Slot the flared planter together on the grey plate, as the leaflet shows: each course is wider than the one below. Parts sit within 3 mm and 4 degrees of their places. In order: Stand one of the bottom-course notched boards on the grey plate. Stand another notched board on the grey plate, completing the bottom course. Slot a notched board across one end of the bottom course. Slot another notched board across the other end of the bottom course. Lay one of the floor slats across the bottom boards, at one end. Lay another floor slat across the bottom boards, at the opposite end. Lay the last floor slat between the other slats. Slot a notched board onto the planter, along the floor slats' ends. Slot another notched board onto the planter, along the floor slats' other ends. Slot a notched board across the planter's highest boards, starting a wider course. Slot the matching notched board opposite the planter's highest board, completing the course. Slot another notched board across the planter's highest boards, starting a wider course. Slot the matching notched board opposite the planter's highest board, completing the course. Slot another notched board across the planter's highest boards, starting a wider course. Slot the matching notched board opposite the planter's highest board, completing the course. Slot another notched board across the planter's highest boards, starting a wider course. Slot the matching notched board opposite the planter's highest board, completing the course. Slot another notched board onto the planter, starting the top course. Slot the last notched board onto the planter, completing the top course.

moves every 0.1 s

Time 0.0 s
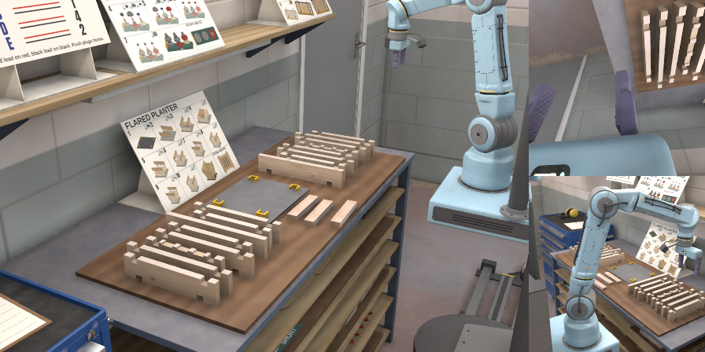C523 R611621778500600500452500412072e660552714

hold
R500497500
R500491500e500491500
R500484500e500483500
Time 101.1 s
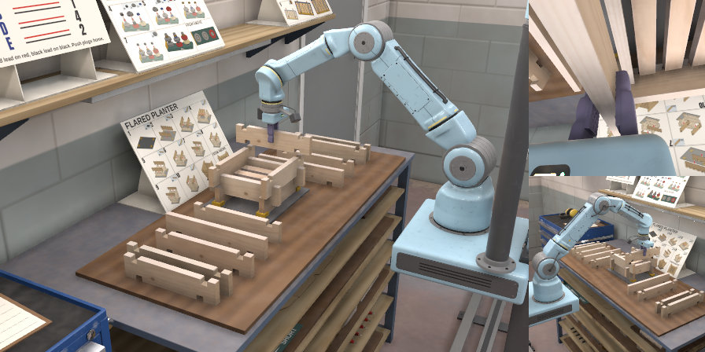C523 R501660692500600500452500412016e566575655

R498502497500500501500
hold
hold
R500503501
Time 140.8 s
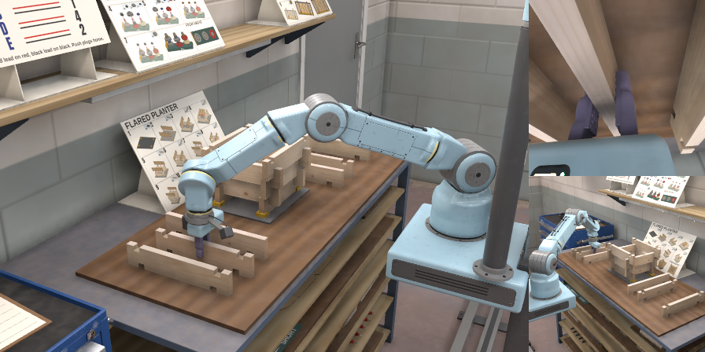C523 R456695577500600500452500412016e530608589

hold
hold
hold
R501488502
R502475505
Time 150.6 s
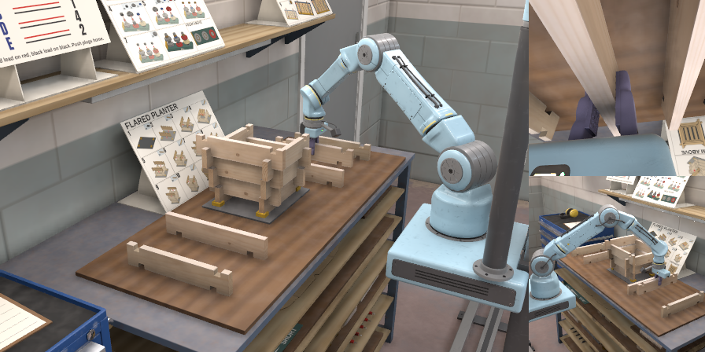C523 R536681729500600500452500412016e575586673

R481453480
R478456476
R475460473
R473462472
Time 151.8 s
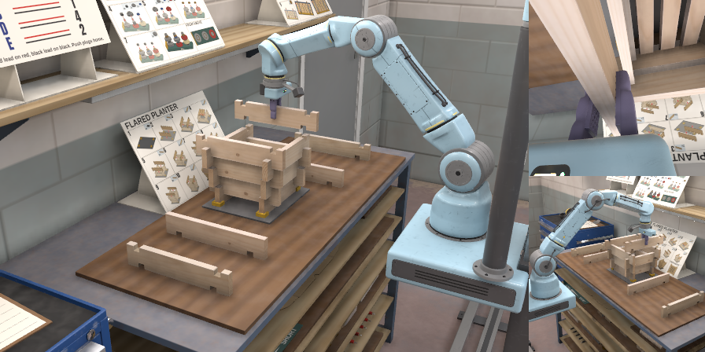C523 R503642694500600500452500412016e566570646

R497514497
hold
hold
hold
R499503500
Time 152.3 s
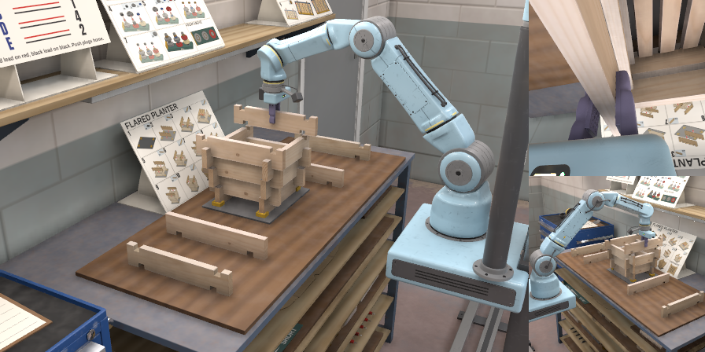C523 R502645694500600500452500412016e565571646

R499507500
R499511500
R500512500
R501511500
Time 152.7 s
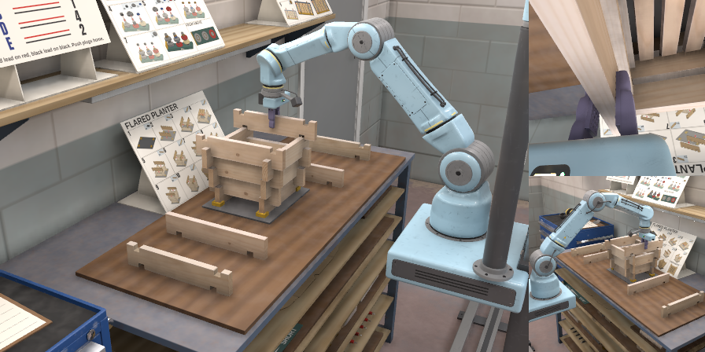C523 R502649694500600500452500412016e564573647

R500510500
R500509500
R500509500
R500506500
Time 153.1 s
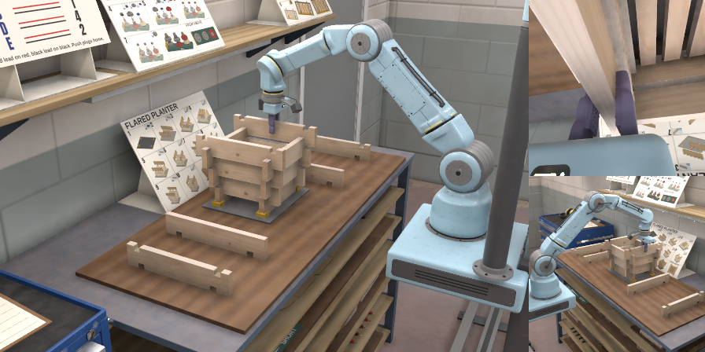C523 R502653694500600500452500412016e564574648

hold
hold
R500501500500500500511
hold
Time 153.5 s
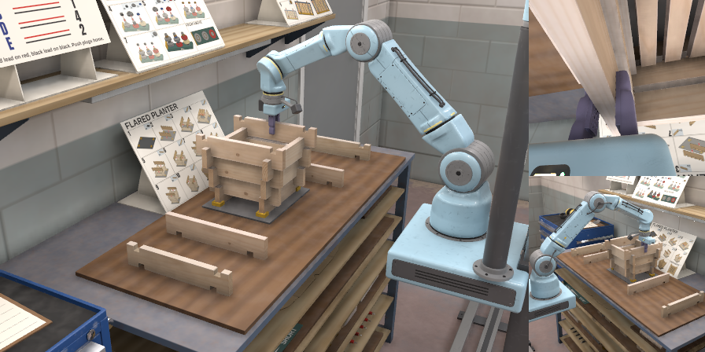C523 R502654694500600500452500412018e563574648

hold
hold
R500498500
R499495498
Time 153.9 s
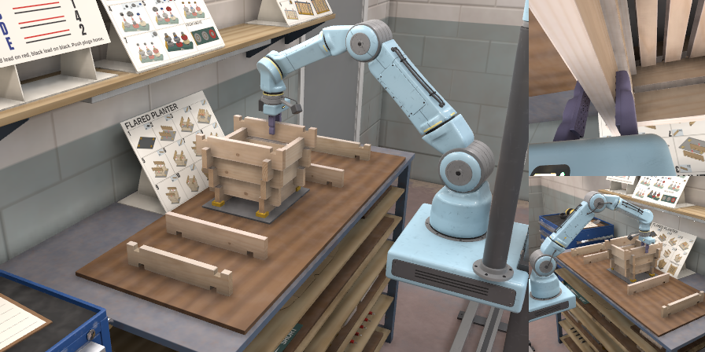C523 R502653694500600500452500412027e564574647

R499487498
R499477499
R500465500
R501455501
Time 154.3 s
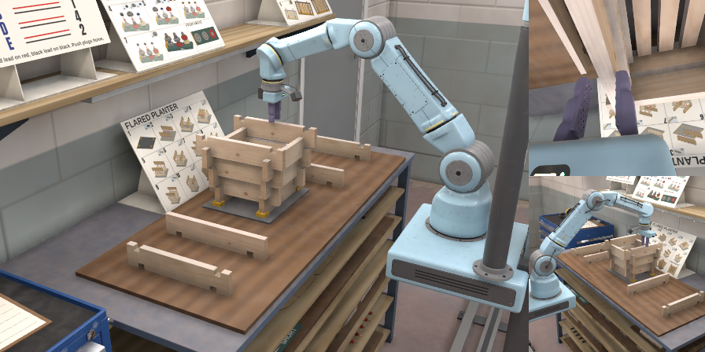C523 R502642693500600500452500412027e565571646

R507460510
R518475525
R526498536
R528515539
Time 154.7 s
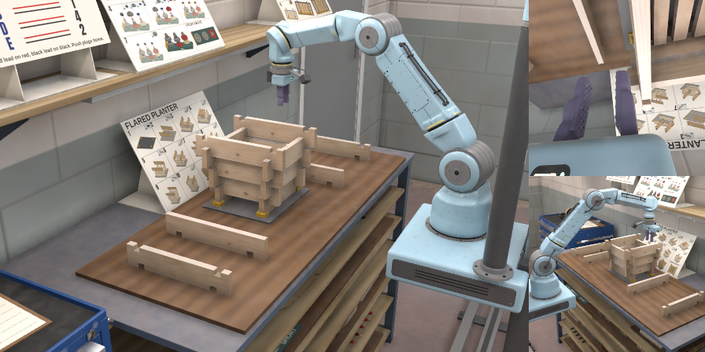C523 R510634704500600500452500412027e570570649

R527525538
R526528538
R526529537
R526529537
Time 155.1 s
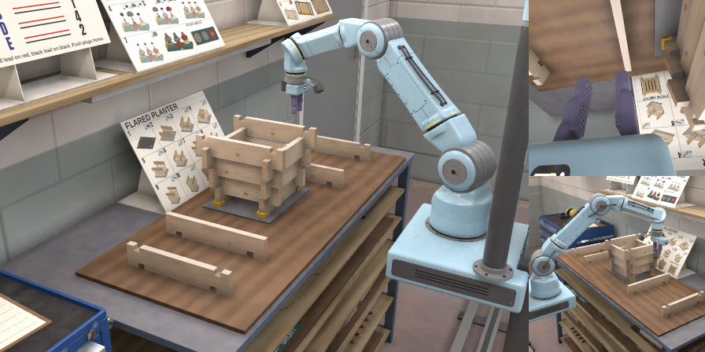C523 R521646721500600500452500412027e573574659

R526528536
R526528537
R526529537
R526529537
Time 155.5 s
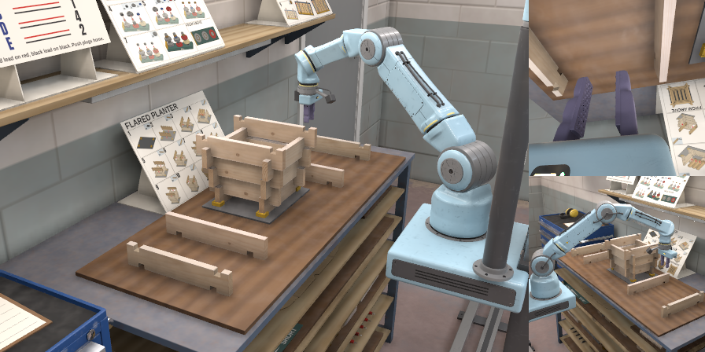C523 R533659737500600500452500412027e576582670

R526528537
R526528537
R526529537
R526529537
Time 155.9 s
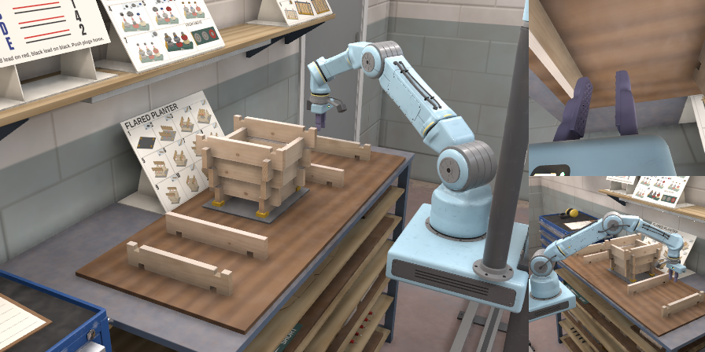C523 R544671753500600499452500412027e580593682

R523525532
R518520525
R511512516
R505505507
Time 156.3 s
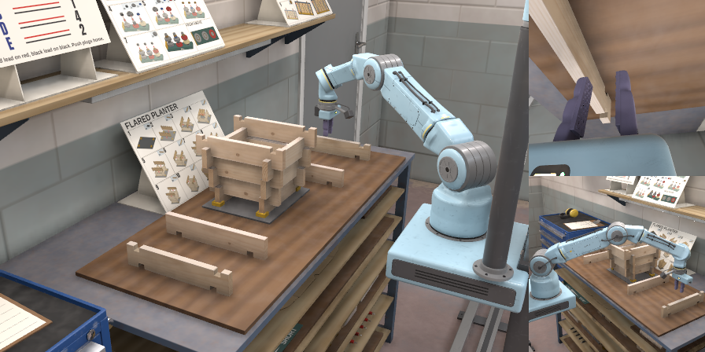C523 R551679762500600499452500412027e583604690

hold
hold
hold
R506503513
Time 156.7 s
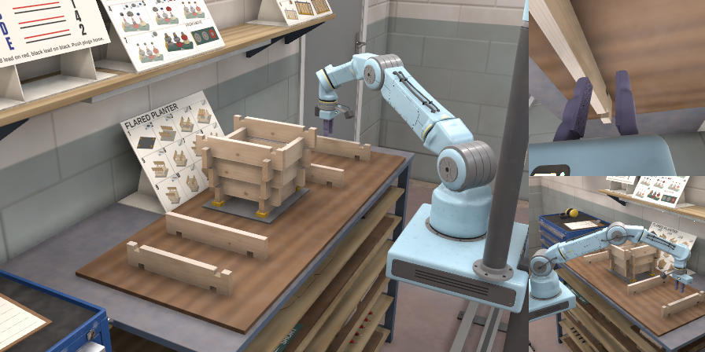C523 R551679762500600500452500412027e583604690

R512507524
R513513524
R508514515
R504522507
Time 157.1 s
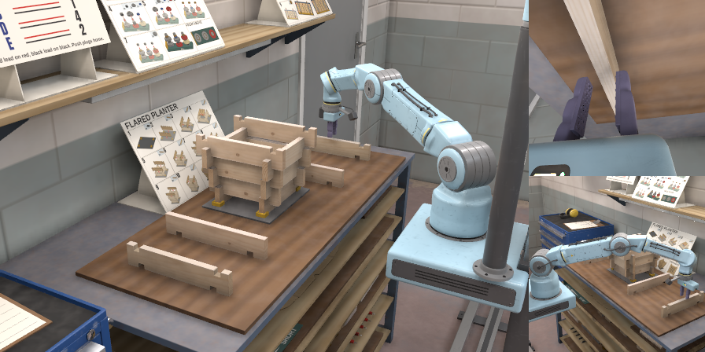C523 R556684771500600500452500412027e585617696

R501530503
R500533501
R500530501
R501520501
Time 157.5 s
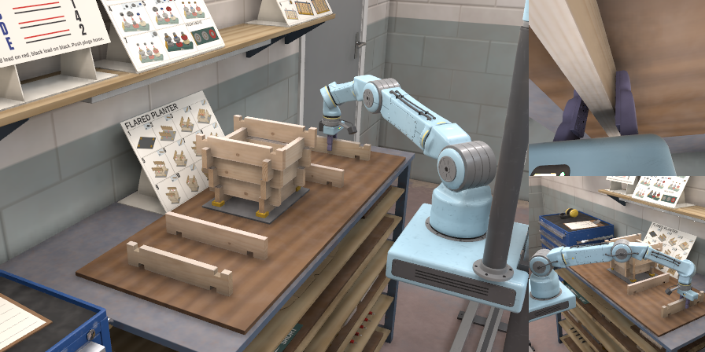C523 R556697771500600500452500412027e585624698

R501509502
R501502502
R500501501
hold
R500500500500500500473
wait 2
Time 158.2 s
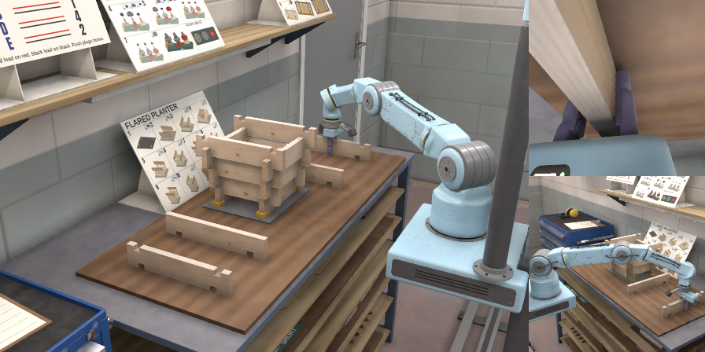C523 R557699772500600500452500412027e585626698

hold
hold
hold
hold
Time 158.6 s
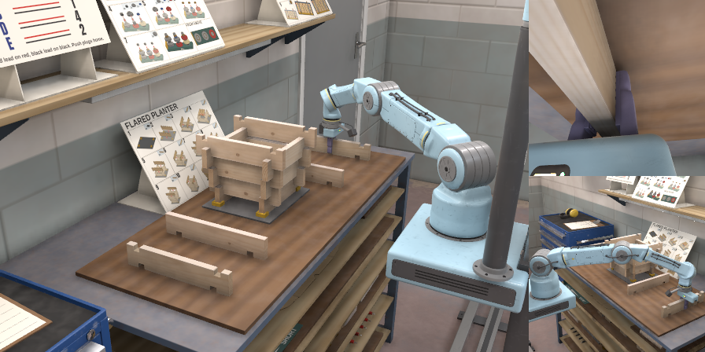C523 R557699772500600500452500412017e585626698

hold
hold
hold
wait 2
R500487499
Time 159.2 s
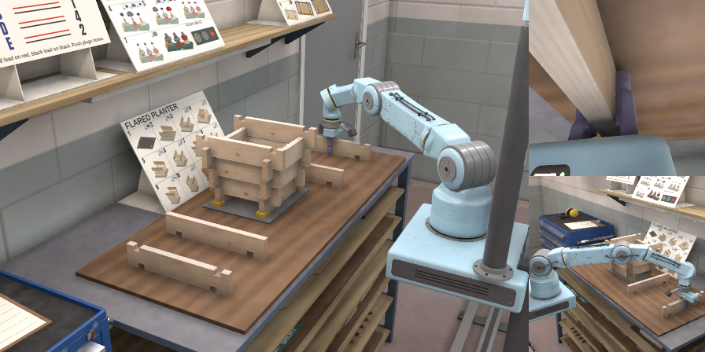C523 R557698772500600500452500412016e585626698

R500473499
R500458500501497500500
R500451500500494500500
R499447500500490500500
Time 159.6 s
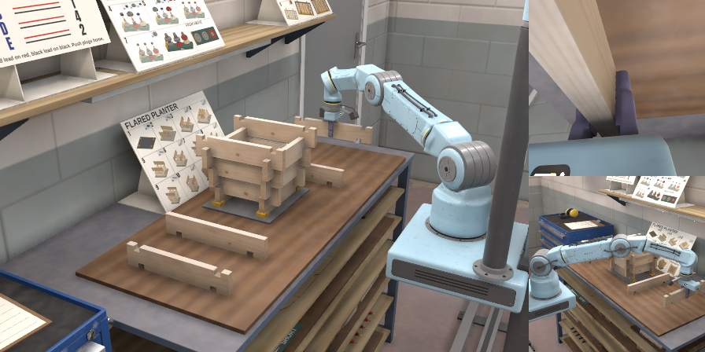C523 R557680772500600500458500409016e586618696

R498448499500486500500
R495450494500484500500
R490451489500483500500
R482455482500484500500
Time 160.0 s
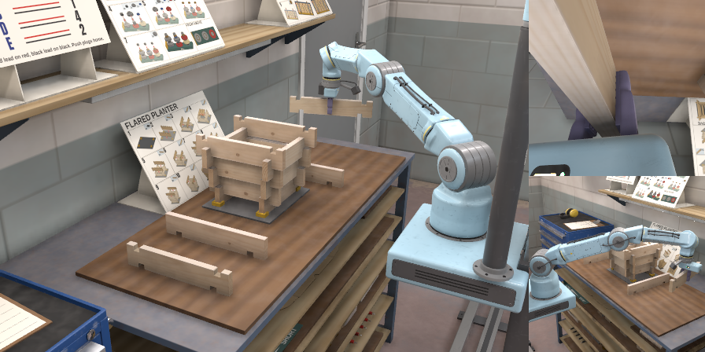C523 R553658769500600501481501402016e585610693

R476464476500485500500
R471470470500484500500
R468476467500484500500
R465483465500484500500
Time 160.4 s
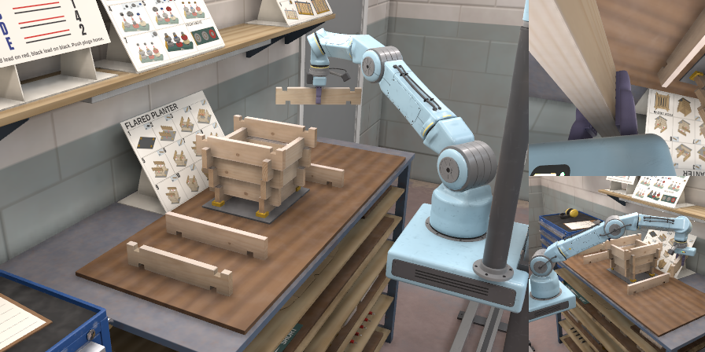C523 R540647756500600501504501400016e580597685

R464488464501484500500
R464491464500484500500
R463492463500484500500
R464493465500485500500
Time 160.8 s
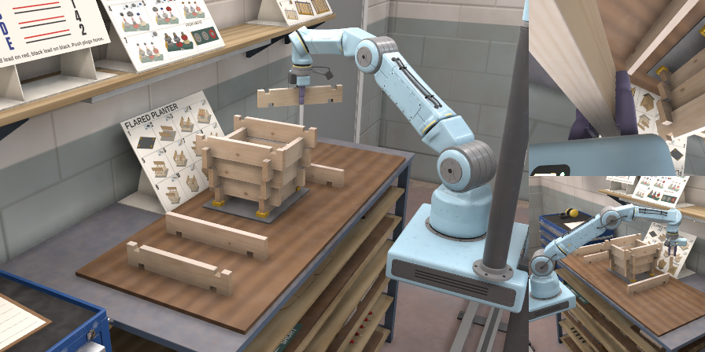C523 R524643740500600501528501404016e574589675

R464492464500485501500
R464493464500484501500
R464493463501484500500
R464493464501484500500
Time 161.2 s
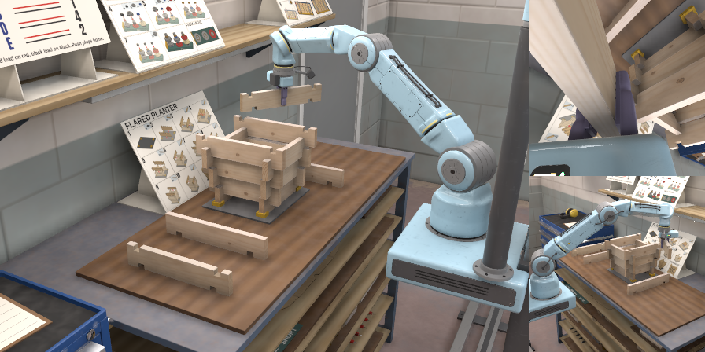C523 R508640725499600502550502413016e568585667

R463493464500484500500
R464493465500485500500
R463493463500485500500
R464493464500484500500
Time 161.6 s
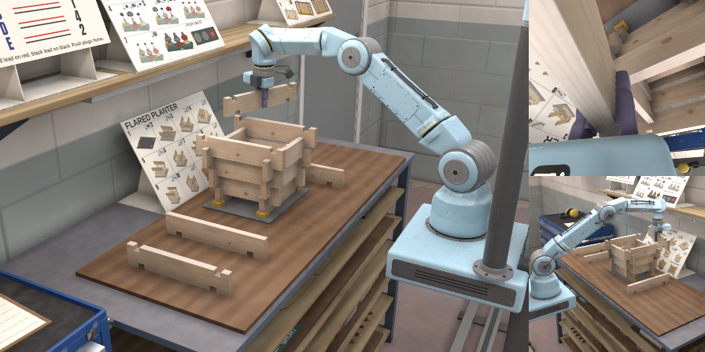C523 R492637709499600501569502428016e560586660

R464493463500484501500
R464493464500484501500
R464495464500485500500
R463502464501487501500
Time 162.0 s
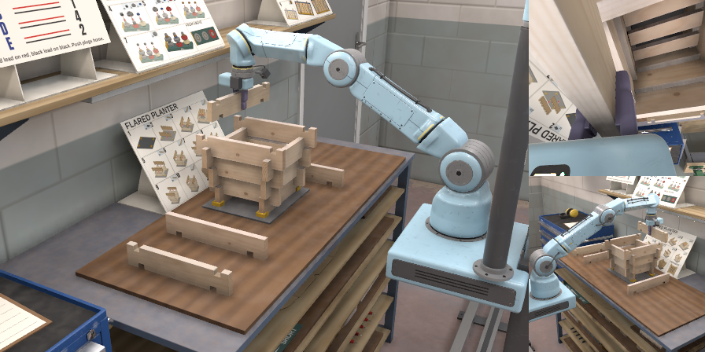C523 R476635693498600501584503445016e550593653

R467509468501490501500
R477515477500494500500
R487519488
R496513496
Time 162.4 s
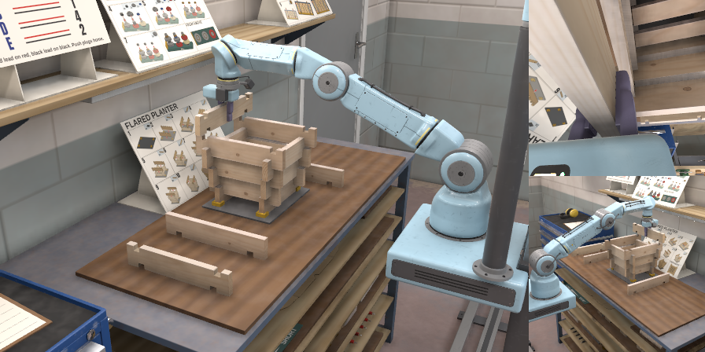C523 R468641685498600501588503452016e542601649

hold
R500499501500500500500
hold
R500500500
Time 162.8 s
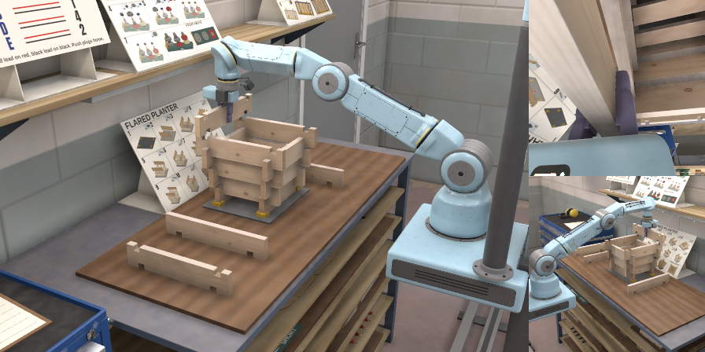C523 R468642685498600501588503452016e542601649

R500500499
R500503500
R499507501500500499500
R500509501499500498500
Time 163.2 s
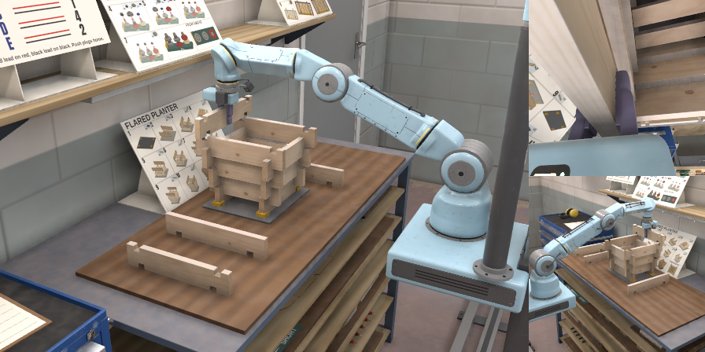C523 R468644685498600501588502452016e542602649

R499512500499500498500
R500512500
R500510500500500499500
R501509500
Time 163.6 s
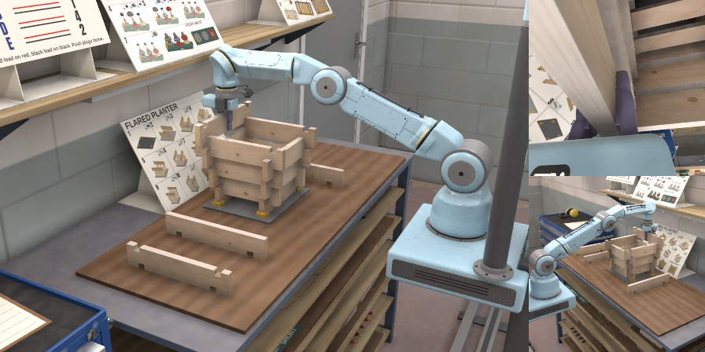C523 R468648685500600500588500452016e541604649

R499510500
R500505500
hold
hold
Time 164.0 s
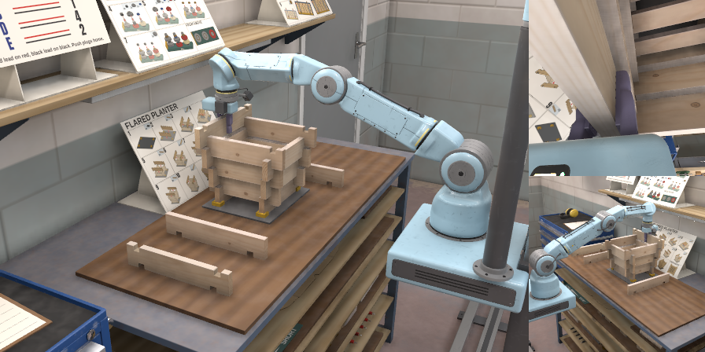C523 R468650685500600500588500452016e541604650

R500501500500500500510
hold
hold
hold
hold
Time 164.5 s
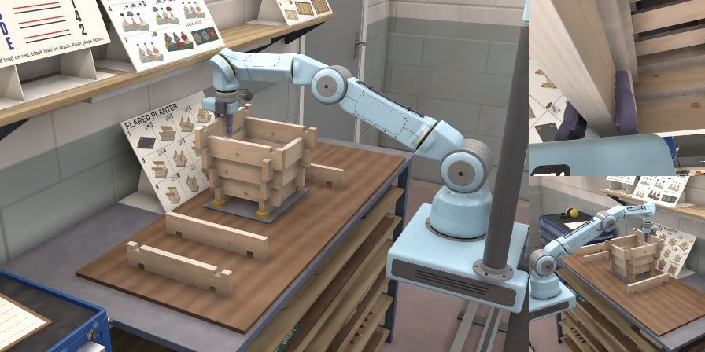C523 R468650685500600500588500452027e541604650

R501497500
R502492499
R502482499
R501472499501500502500
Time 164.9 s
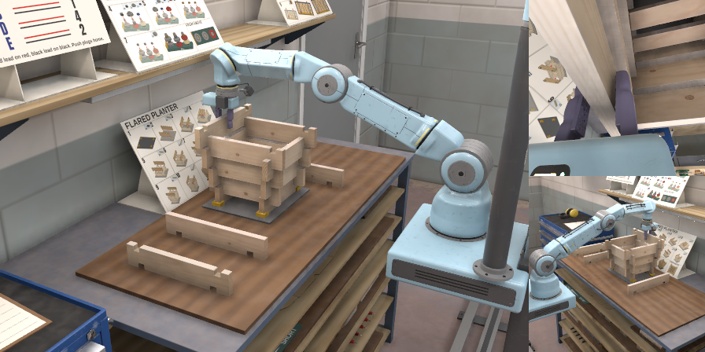C523 R468645685500600500588500452027e541603649

R500461499503500505500
R501452496504501508500
R499452487502506507500
R498462478500511504500
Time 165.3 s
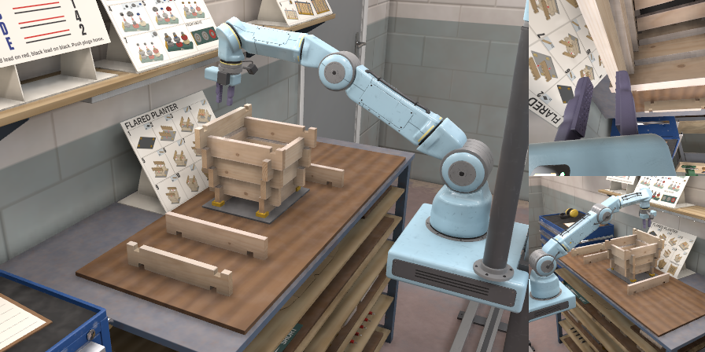C523 R468626681490599504584510447027e545593646

R496480474499511500500
R498496475498510498500
R498504478497510496500
R498506477497510496500
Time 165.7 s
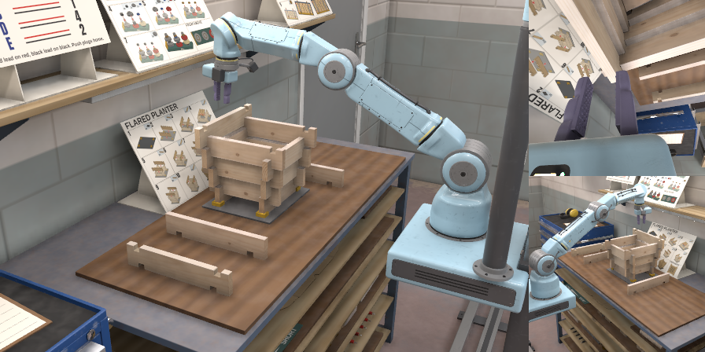C523 R467623670494600503575506434027e544591640

R497512469497513495500
R496519461497516494500
R495525459498518496500
R496526461500518499500
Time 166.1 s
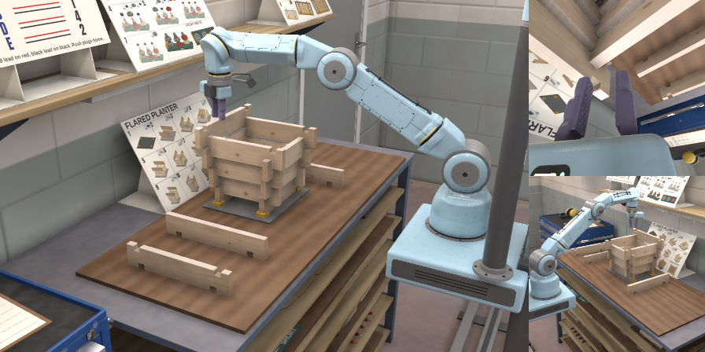C523 R465632654501600500557499418027e543589633

R498526460500518500500
R497526460500518500500
R496528461500519500500
R496527460500519501500
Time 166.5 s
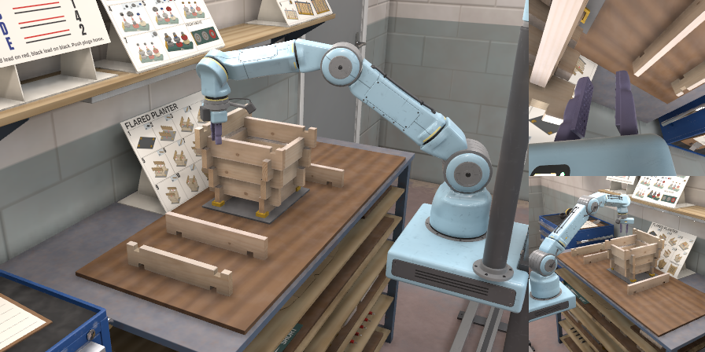C523 R463644637500600500532500405027e544584624

R496526461500518500500
R496526461500519500500e495503482
R496527461500519500500
R496526461500518500500
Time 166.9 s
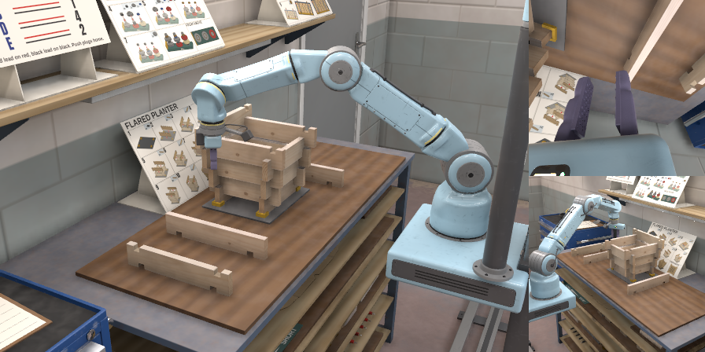C523 R462656620500600500505500400027e542585615

R496527460500518500500
R496527461500518500500
R496527461500519500500
R496527460500519500500
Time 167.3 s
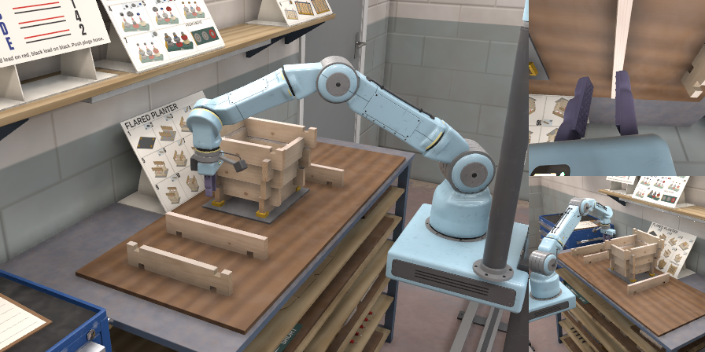C523 R460667603500600500477500403027e538589605

R496527460500518500500
R496525463500517500500
R497521469500514500500
R498515478500511500500
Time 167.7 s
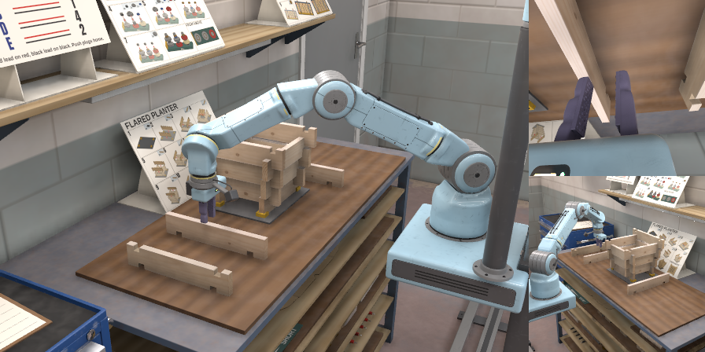C523 R458678588500600500455500411027e535596595

R499508488
hold
R500500500500500500500
hold
B500502500
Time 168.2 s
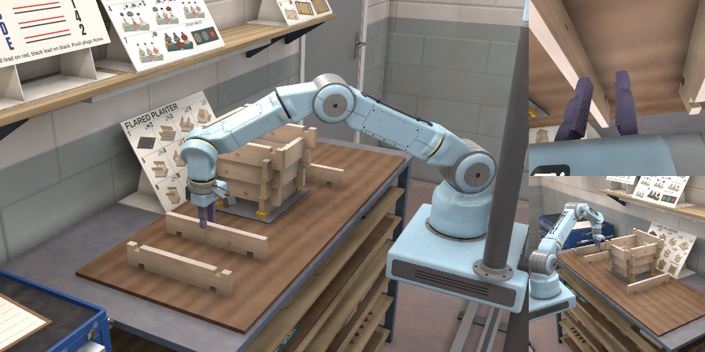C523 R458679586500600500452500412027e534597593

B500510500
B500524500
B500538500
B500543500
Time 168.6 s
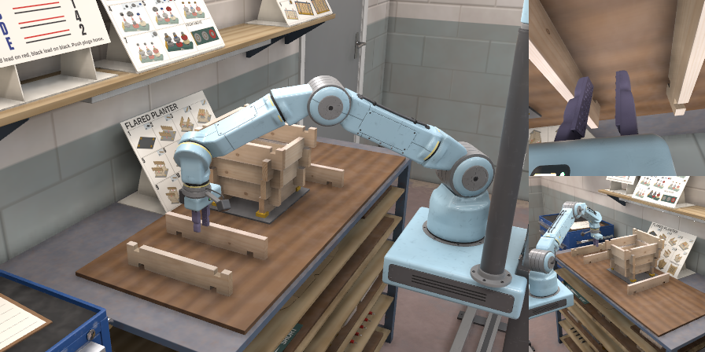C523 R454679578500600500452500412027e530597585

B500539500
B500525500
hold
R501499503
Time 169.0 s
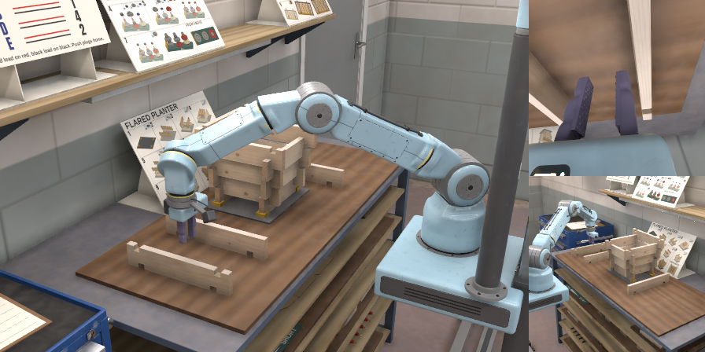C523 R448679567500600500452500412027e524597574

hold
hold
hold
hold
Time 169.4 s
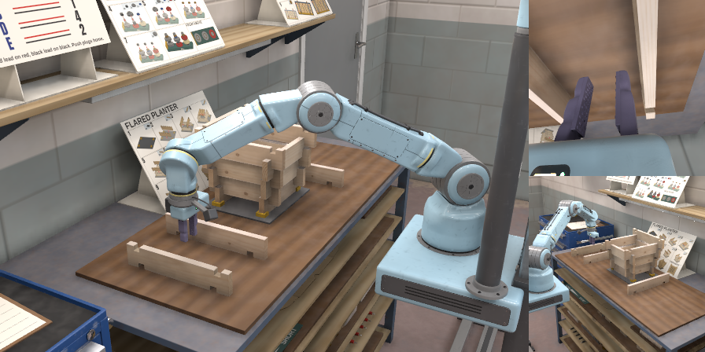C523 R448679569500600500452500412027e524597575

R492504485
R485507472
R485512472
R490514483
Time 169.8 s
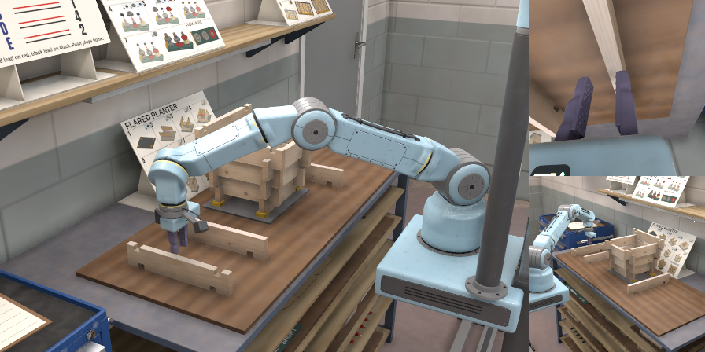C523 R443682559500600500452501412027e521606570

R495519492
R498524497
R500524500
R501520502
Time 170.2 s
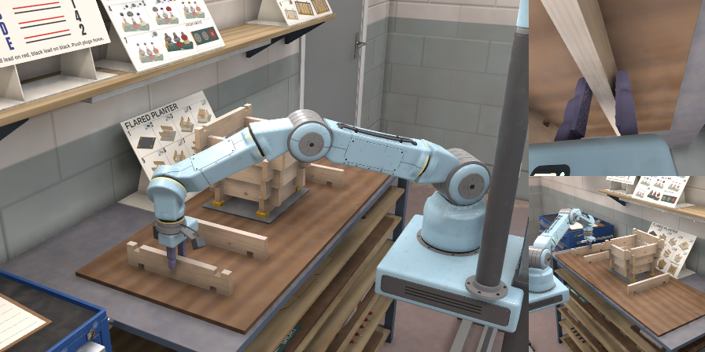C523 R442692558500600500452500412027e519612569

R501514502
R501507502
hold
hold
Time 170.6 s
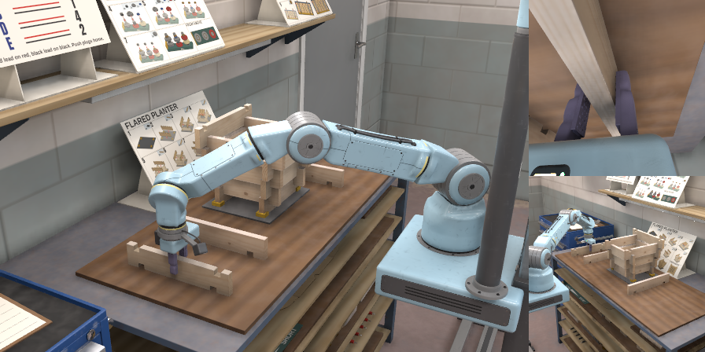C523 R443695558500600500452500412027e518614569

R500500500
R500500500500500500473
hold
hold
hold
